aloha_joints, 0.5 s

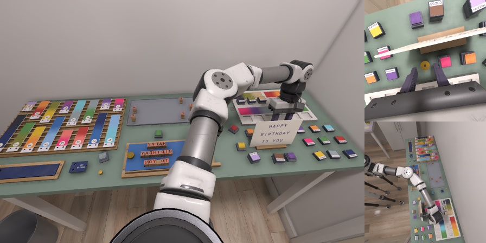R joints 23 99 107 59 60 86 -69, 604 -504 40, -25 3 -97, 14 99 0, 40. Torso joints 580. Base. Head -13 48. Camera 247 -17 570, 65 -15 -74, -22 -98 0
[0.394, 1.723, 1.861, 1.026, 1.045, 1.493, -1.207, 0.37, 0.580, 0.000, 0.000, 0.000, -0.221, 0.836]

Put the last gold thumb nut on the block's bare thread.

[0.388, 1.697, 1.876, 1.057, 1.062, 1.453, -1.222, 0.11, 0.580, 0.000, 0.000, 0.000, -0.221, 0.836]
